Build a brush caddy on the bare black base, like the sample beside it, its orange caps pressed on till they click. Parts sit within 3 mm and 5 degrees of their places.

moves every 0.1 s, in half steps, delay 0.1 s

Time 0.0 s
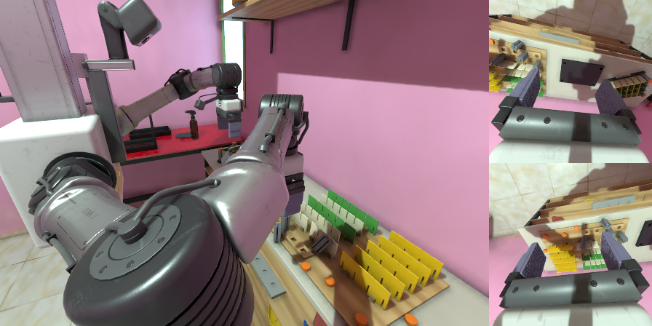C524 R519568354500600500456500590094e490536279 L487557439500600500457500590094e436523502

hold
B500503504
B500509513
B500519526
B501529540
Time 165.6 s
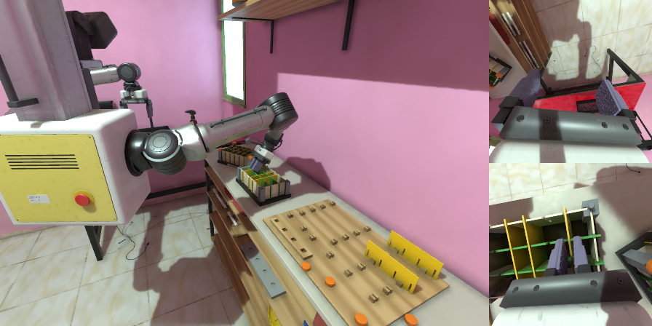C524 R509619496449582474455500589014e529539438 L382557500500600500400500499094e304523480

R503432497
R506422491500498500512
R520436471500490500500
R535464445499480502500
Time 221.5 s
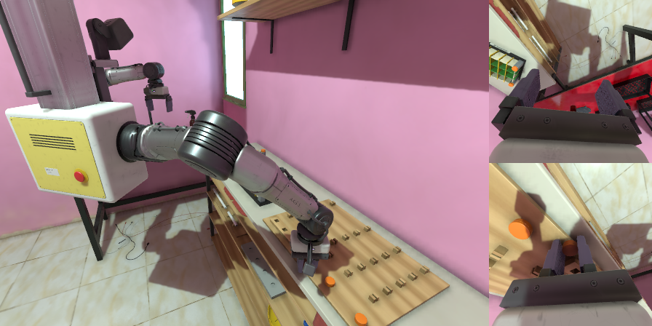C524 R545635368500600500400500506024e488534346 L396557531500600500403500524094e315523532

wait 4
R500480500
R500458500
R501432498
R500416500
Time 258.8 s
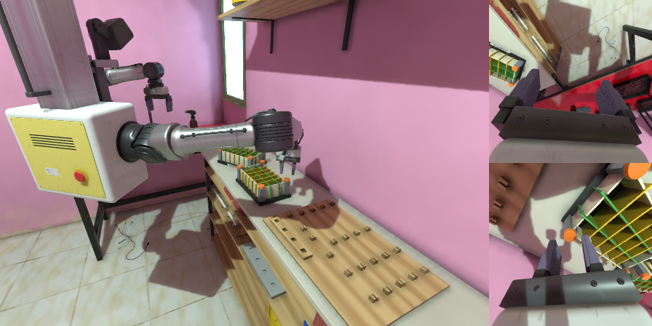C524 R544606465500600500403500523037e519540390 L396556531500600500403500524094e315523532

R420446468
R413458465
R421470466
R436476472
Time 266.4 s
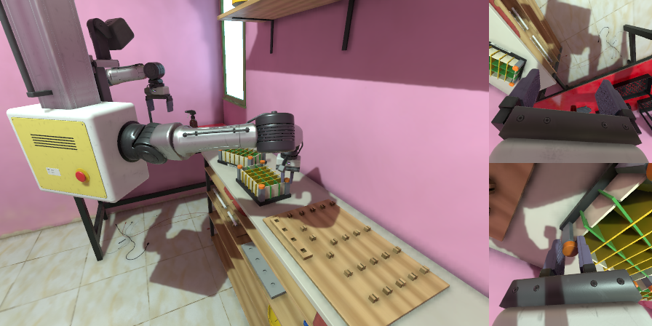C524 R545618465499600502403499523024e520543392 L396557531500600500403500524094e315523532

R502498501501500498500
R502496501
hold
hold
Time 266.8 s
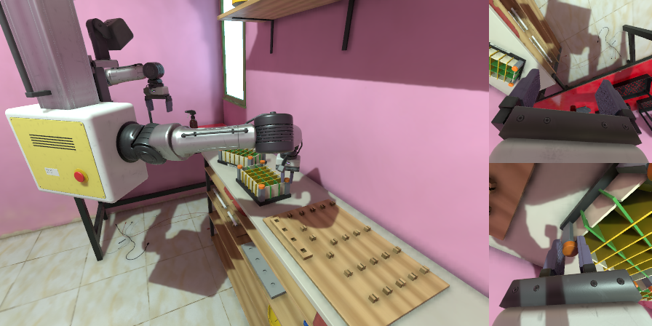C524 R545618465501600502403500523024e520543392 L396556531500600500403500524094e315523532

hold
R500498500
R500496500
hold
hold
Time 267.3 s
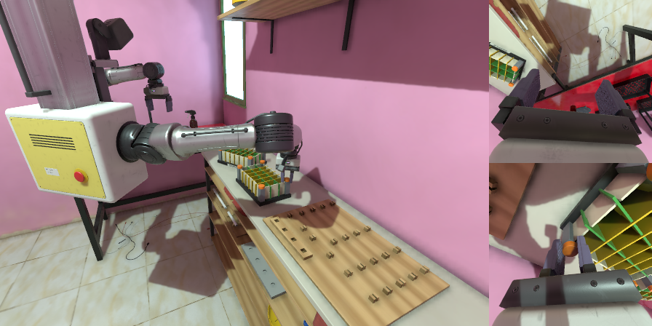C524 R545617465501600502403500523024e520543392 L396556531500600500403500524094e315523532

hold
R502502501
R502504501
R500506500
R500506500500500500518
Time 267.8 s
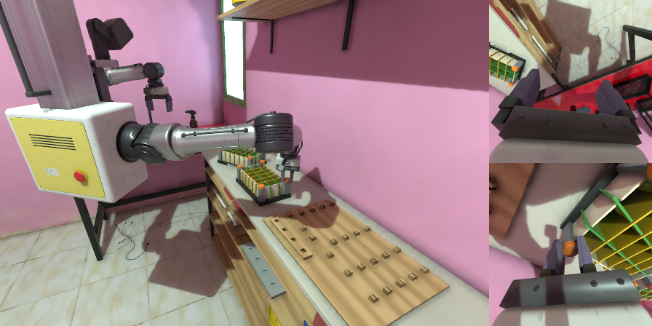C524 R545618465501600502403500523024e520543392 L396556531500600500403500524094e315523532

hold
hold
hold
hold
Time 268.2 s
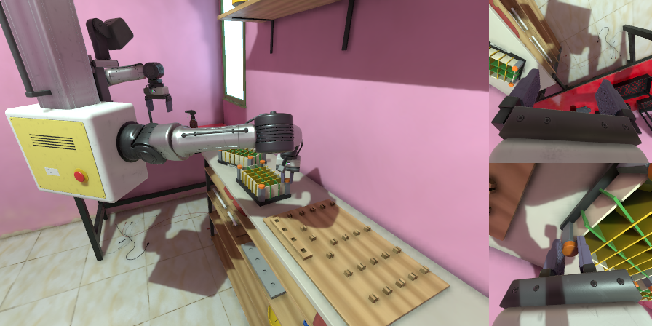C524 R545618465501600502403500523029e520543392 L396556531500600500403500524094e315523532

hold
hold
hold
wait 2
R499484502
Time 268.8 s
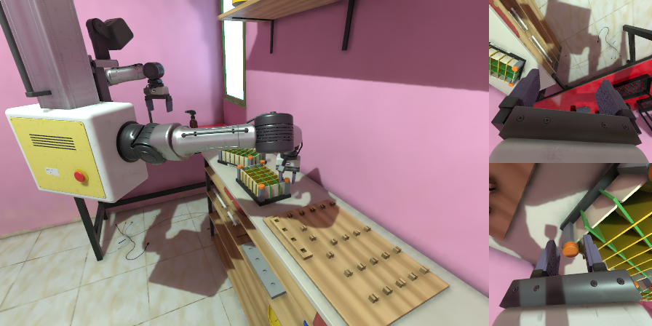C524 R545618465501600502403500523042e520543392 L396556531500600500403500524094e315523532

R499464504
R495440513
R489430528
R473446556
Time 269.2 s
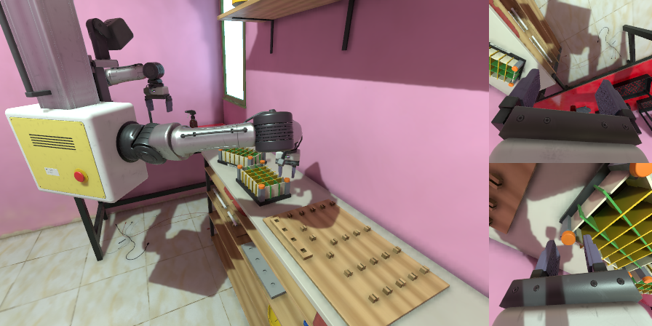C524 R544610467501600502403500523042e520542391 L396557531500600500403500524094e315523532

R458470582
R450488598497500501500
R451490601
R451492601e508616603
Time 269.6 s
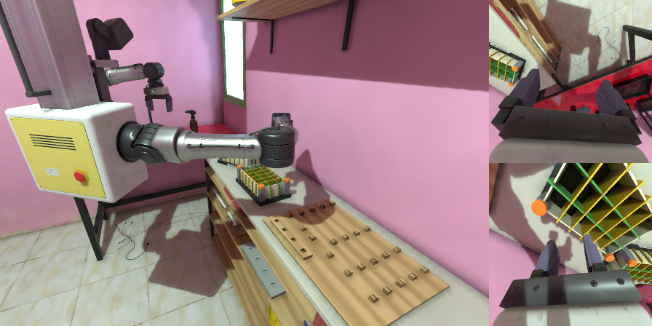C524 R534603486500600501403500523042e524561405 L396556531500600500403500524094e315523532

R450490598
R452490597500498500500
R454496592e486550604
R465514572497500501500e488524579
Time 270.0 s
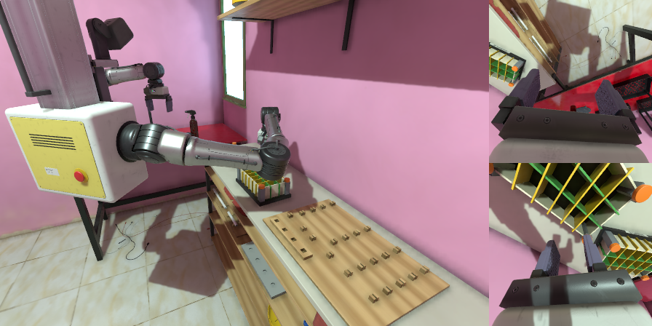C524 R526601503500600501403500522042e524575421 L396556531500600500403500524094e315523532

R473528550e491512550
R488532523500500500500e494512519
R494526509
R500516500
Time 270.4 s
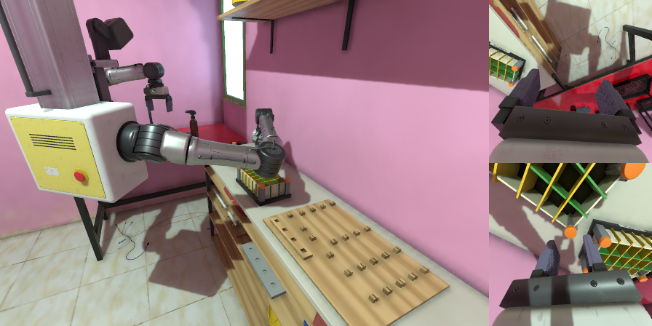C524 R521607512500600500403500523042e521580433 L396557531500600500403500524094e315523532

hold
hold
hold
R500514500
R499528502
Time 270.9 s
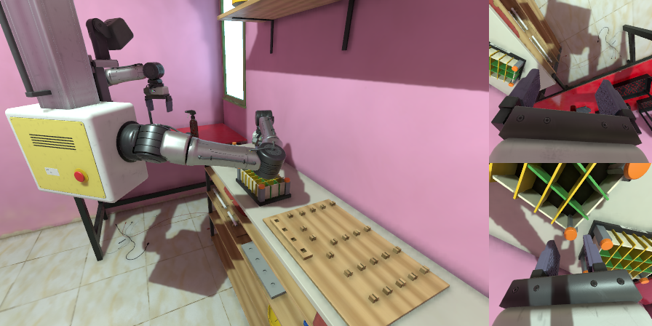C524 R521608512500600500403500522042e521580433 L396556531500600500403500524094e315523532

R499540502500498500500
R500542500
R500536500
R500524500
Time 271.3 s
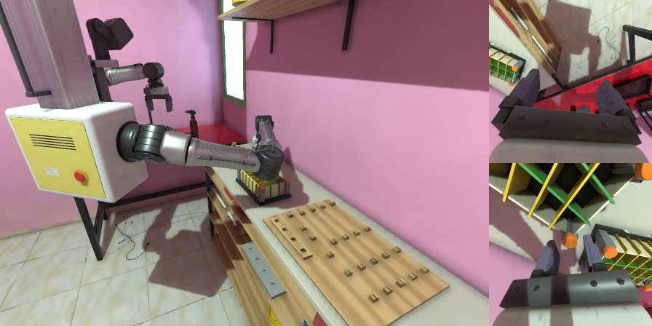C524 R521615513500600500402500522042e521582432 L396557531500600500403500524094e315523532

R500512500
hold
hold
R500500500500500500460
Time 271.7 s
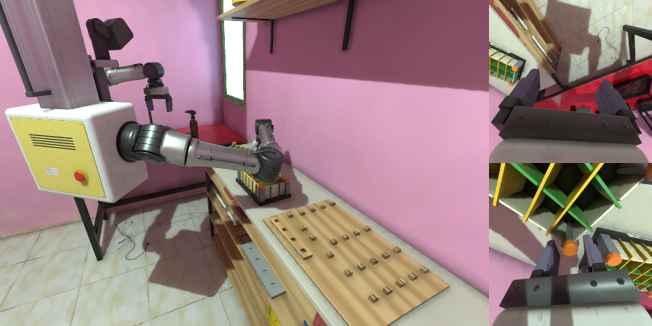C524 R521618513500600500402500522042e521583432 L396557531500600500403500524094e315523532

R500500500500500500460
R500500500500500500460
hold
R500500500500500500462
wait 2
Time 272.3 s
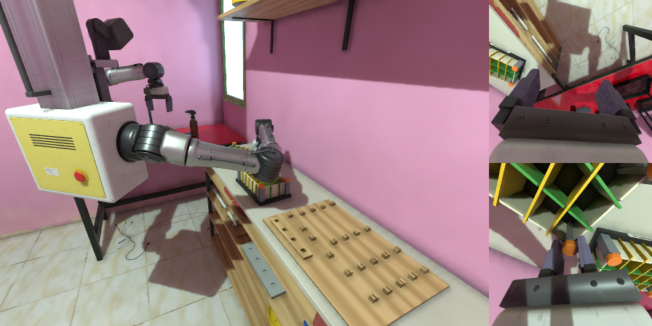C524 R521618513500600500402500522024e521583432 L396557531500600500403500524094e315523532

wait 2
R500498500
R500496500
hold
R502496501
hold
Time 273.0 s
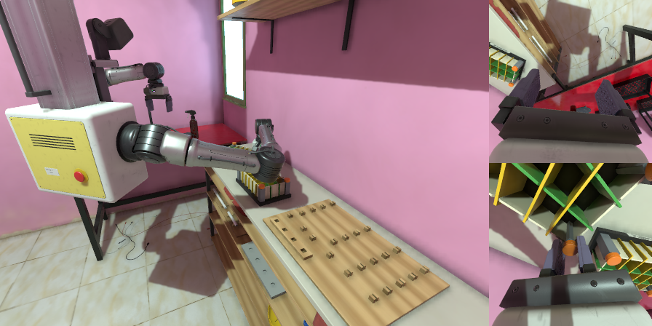C524 R521617513500600500402500522024e521583432 L396557531500600500403500524094e315523532

hold
R500498500
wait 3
R500502500
hold
R500504500
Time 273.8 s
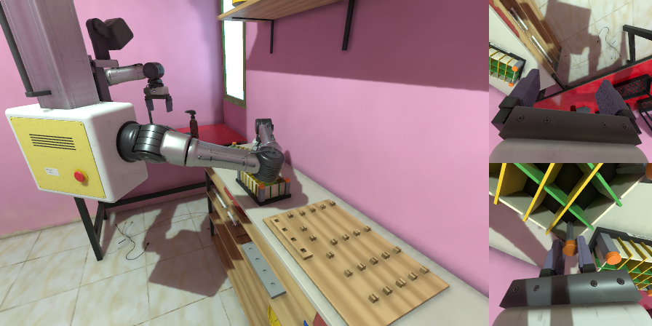C524 R521617513500600500402500522024e521583432 L396557531500600500403500524094e315523532

R500504500500500500518
R500504500
hold
hold
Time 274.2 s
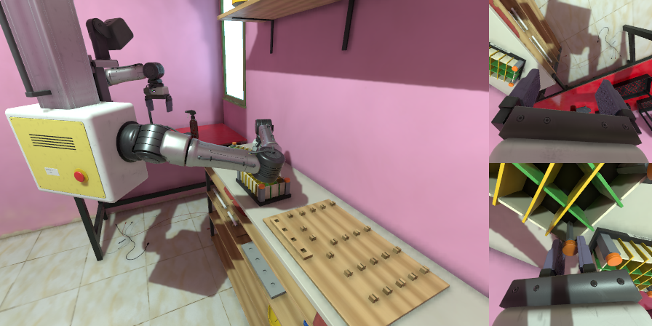C524 R521618513500600500402500522029e521583432 L396557531500600500403500524094e315523532

hold
hold
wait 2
R500482500
R498462499
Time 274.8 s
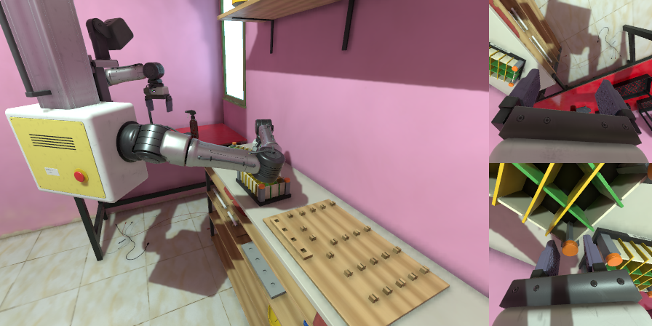C524 R521618513500600500402500522042e521583432 L396557531500600500403500524094e315523532

R488438493
R470430484
R441444470
R417466456
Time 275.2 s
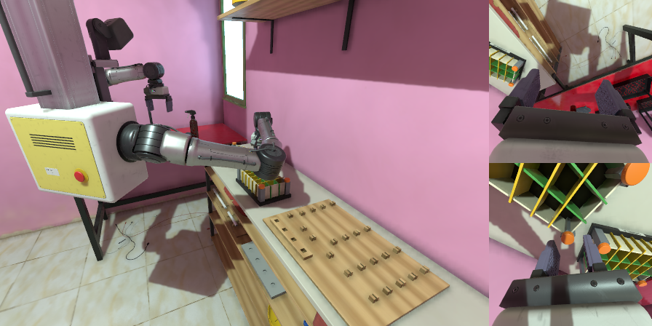C524 R517605511500600500402500522042e522579431 L396556531500600500403500524094e315523532

R406482449
R407488452500498500500
R425506461
R446524474
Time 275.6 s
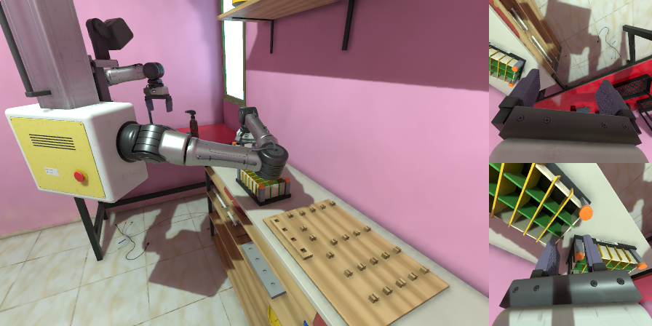C524 R499602501501600501402501521042e523578425 L396557531500600500403500524094e315523532

R471530486
R489526496
R498514499499500502500
hold
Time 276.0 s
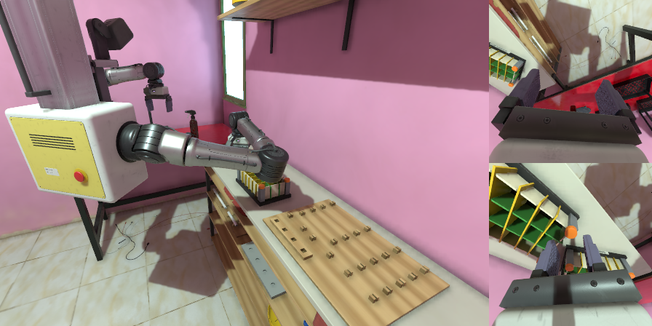C524 R493607498500600500402500521042e523579424 L396557531500600500403500524094e315523532

R500500500
hold
R500502500
R500514500
R499530502
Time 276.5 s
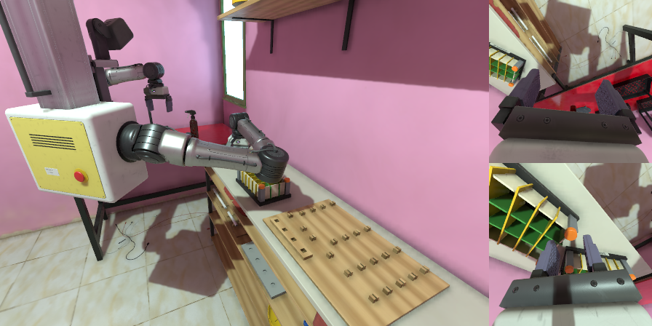C524 R494608498500600500402500521042e523579424 L396557531500600500403500524094e315523532

R499542502
R499544502498500499500
R500536500
R500524500
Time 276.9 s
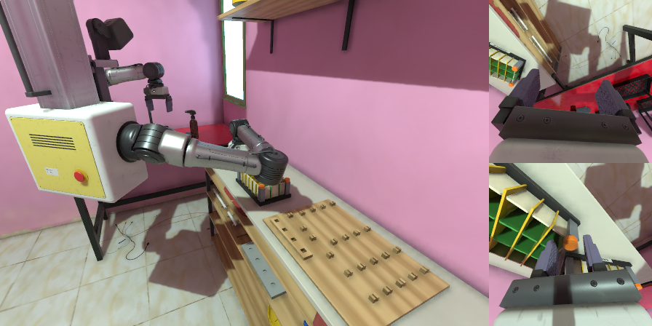C524 R493616499500600499402500521042e522581423 L396557531500600500403500524094e315523532

R500512500
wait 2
R500500500500500500460
R500500500500500500460
R501500498500500500460
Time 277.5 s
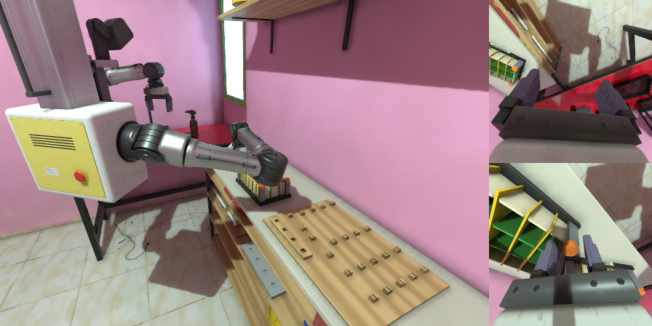C524 R493618499500600500402500521042e522582423 L396557531500600500403500524094e315523532

R501500498500500500460
hold
hold
hold
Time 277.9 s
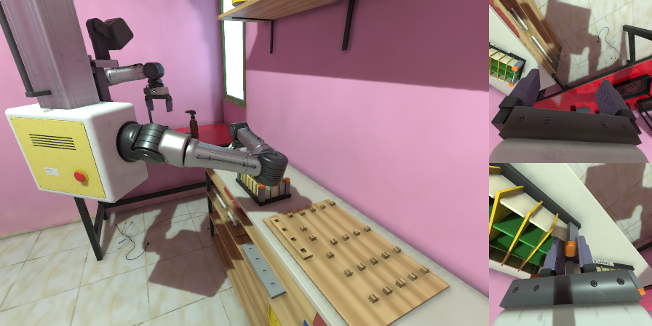C524 R493618498500600500402500521024e522582423 L396557531500600500403500524094e315523532

R500498500
R500496500
hold
R499496502
hold
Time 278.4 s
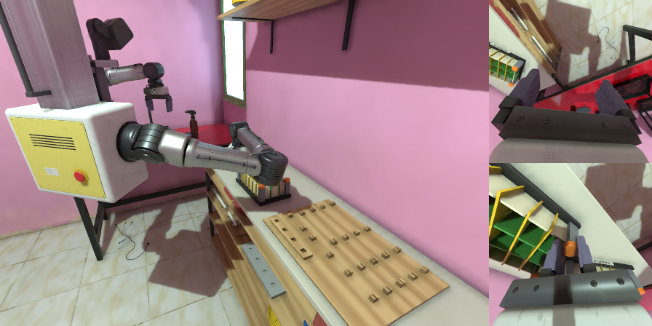C524 R493617498500600500402500521024e522581423 L396557531500600500403500524094e315523532

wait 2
R502500501
R502502501
R500504500
R500504500500500500518
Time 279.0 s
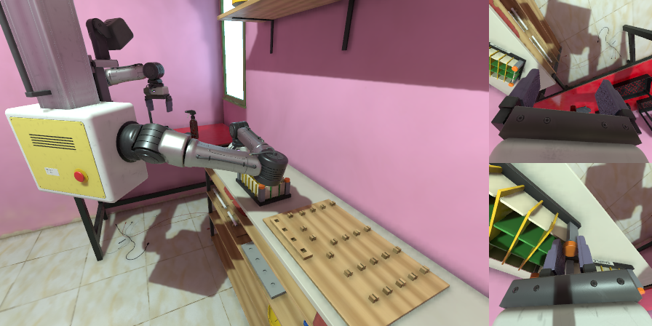C524 R494618499500600500402500521024e522582423 L396557531500600500403500524094e315523532

R500504500
hold
hold
hold
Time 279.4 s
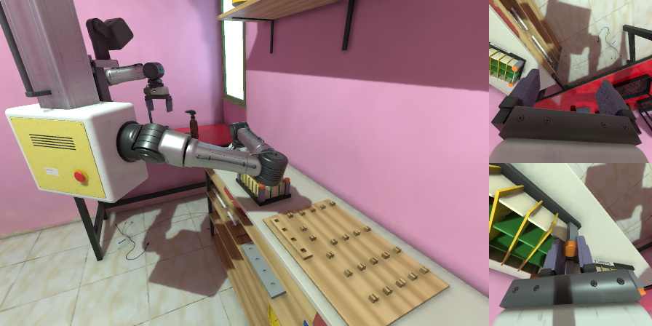C524 R494618499500600500402500521024e522582423 L396557531500600500403500524094e315523532

hold
R500496500
R500482500
R500462500
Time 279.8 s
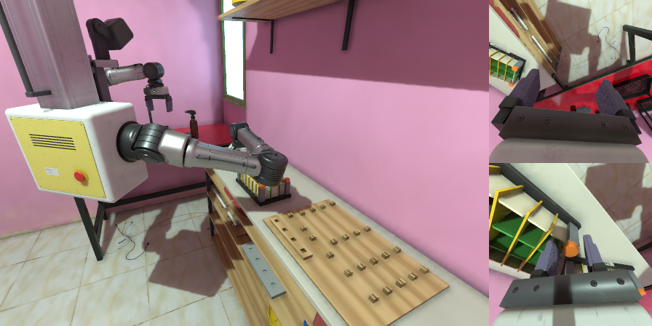C524 R493618498500600499402500521042e522581423 L396557531500600500403500524094e315523532

R498434499
R494414493500500500518
R479414472
R462428450
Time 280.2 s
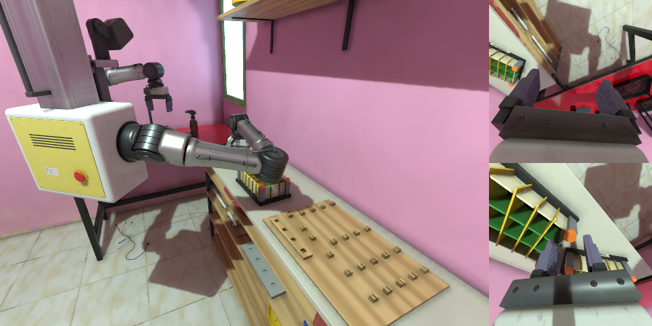C524 R493604498500600500402500521042e523577424 L396556531500600500403500524094e315523532

R448446432500500500500
R444458426
R450470432
R458476444
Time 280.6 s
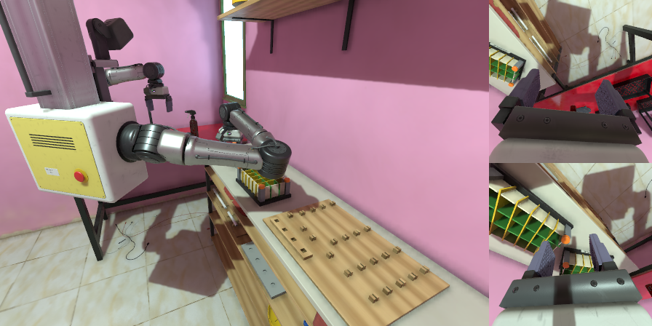C524 R482593484501600500402501521060e524570418 L396557531500600500403500524094e315523532

R470484462
R481490477
R491496490
hold
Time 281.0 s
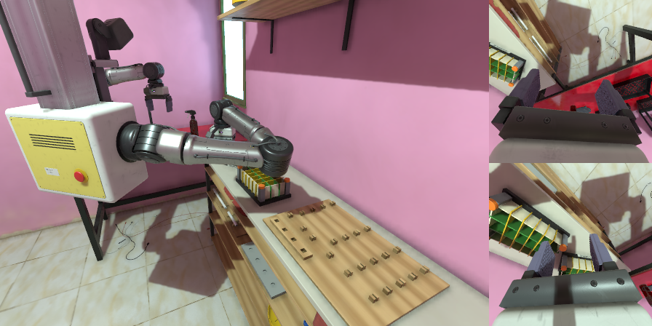C524 R477590477501600500402501521060e525568415 L396557531500600500403500524094e315523532

hold
hold
hold
hold
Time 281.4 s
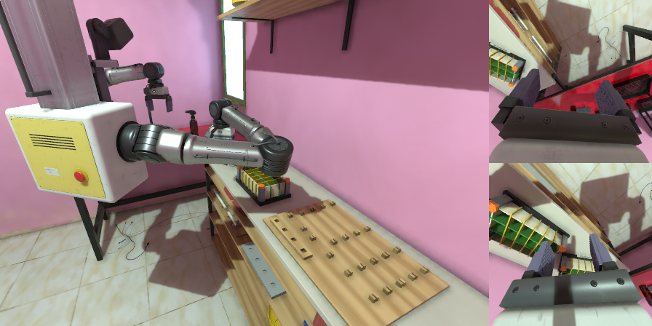C524 R477590477500600500402500521060e525568415 L396557531500600500403500524094e315523532

hold
hold
hold
hold
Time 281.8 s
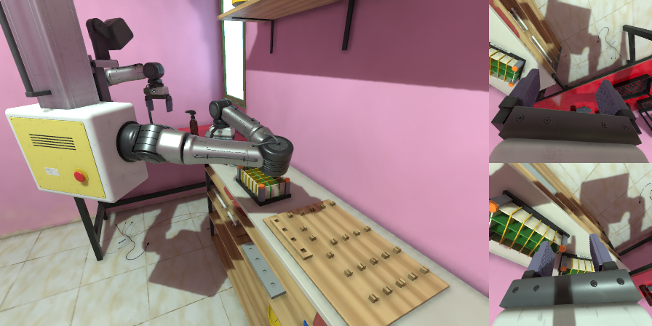C524 R477590477500600500402500521060e525568415 L396557531500600500403500524094e315523532

done
